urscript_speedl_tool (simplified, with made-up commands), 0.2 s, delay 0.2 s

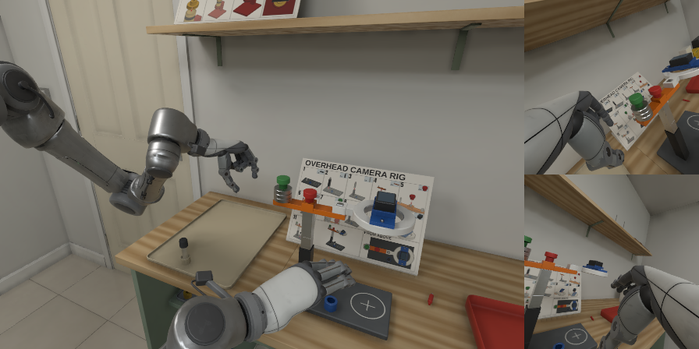R 91 399 417, 49 66 57, 76 -64 10, 104, tips 9 -10 133, 25 112 135, 6 113 135, -11 113 131. L -45 308 700, 33 94 11, -70 33 -63, 29, tips 13 -19 134, 17 -82 135, 7 -47 80, -11 -43 71. Base. Camera 624, 0 38 92, 100 1 0

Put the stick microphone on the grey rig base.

right: speedl(in_tool([0.000, 0.000, 0.000, 0.00, 0.00, 0.00]), a=5)
right: rq_move(0)
right: set_thumb([0.000, 0.000, 0.000])
right: set_index([0.000, 0.000, 0.000])
right: set_middle([0.000, 0.000, 0.000])
right: set_ring([0.000, 0.000, 0.000])
left: speedl(in_tool([-0.139, 0.144, 0.118, -0.23, -0.45, 0.36]), a=5)
left: rq_move(199)
left: set_thumb([0.002, 0.003, 0.005])
left: set_index([0.000, 0.000, 0.000])
left: set_middle([0.000, 0.000, 0.000])
left: set_ring([0.000, 0.000, 0.000])
set_base([0.000, 0.000, 0.00])
